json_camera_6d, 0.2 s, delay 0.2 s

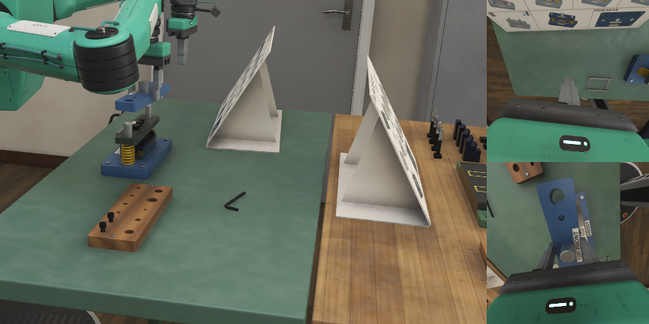R -229 -157 1601, -5 94 33, -96 -14 24, 50. L -173 -289 1971, -5 94 33, -27 31 -91, 0. Base. Camera 582, 5 -94 -34
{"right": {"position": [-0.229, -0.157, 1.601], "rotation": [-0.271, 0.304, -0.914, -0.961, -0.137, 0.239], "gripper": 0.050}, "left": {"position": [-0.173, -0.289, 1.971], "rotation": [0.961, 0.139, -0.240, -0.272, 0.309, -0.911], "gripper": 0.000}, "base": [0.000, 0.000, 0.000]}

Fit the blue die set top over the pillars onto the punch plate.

{"right": {"position": [-0.247, -0.152, 1.645], "rotation": [-0.158, 0.325, -0.933, -0.986, -0.101, 0.132], "gripper": 0.040}, "left": {"position": [-0.174, -0.289, 1.973], "rotation": [0.961, 0.138, -0.240, -0.272, 0.309, -0.911], "gripper": 0.000}, "base": [0.000, 0.000, 0.000]}
